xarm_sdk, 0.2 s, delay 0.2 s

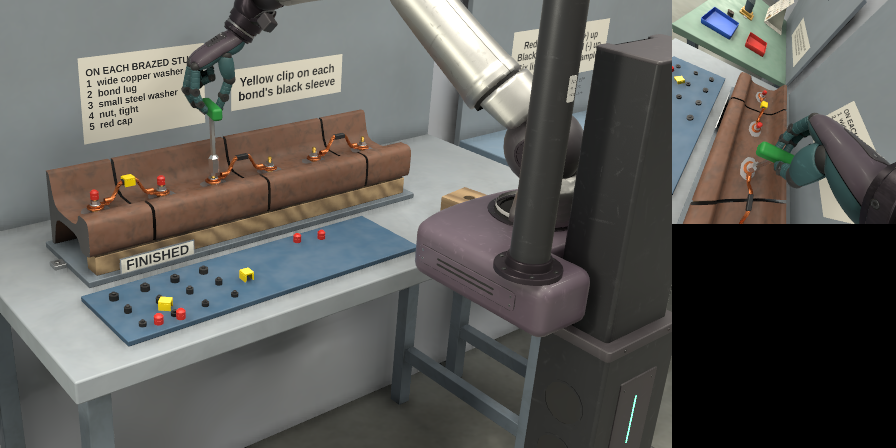R 682 191 1047, 0 -1 -100, 34 94 -1, 14, tips 13 33 124, 24 60 125, 6 63 125, -10 43 56, -22 42 51. Base. Camera -711 1003 1539, 71 -57 -41, -61 -79 4
arm.set_servo_cartesian([681.9, 190.8, 1046.5, -179.3, 0.5, 160.0])
arm.set_gripper_position(125)
arm.move_thumb(13.0, 32.6, 123.6)
arm.move_index(23.6, 60.5, 124.8)
arm.move_middle(6.3, 62.8, 125.1)
arm.move_ring(-10.1, 43.2, 55.7)
arm.move_little(-22.1, 42.0, 50.6)
base.move(0.0, 0.0, 0.0)

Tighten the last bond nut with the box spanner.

arm.set_servo_cartesian([682.5, 190.1, 1041.5, -179.6, 0.3, 116.2])
arm.set_gripper_position(0)
arm.move_thumb(17.9, 58.5, 113.6)
arm.move_index(21.3, 46.0, 119.1)
arm.move_middle(5.4, 47.8, 118.2)
arm.move_ring(-10.2, 43.4, 55.6)
arm.move_little(-21.7, 42.0, 50.5)
base.move(-0.2, -0.1, 0.0)
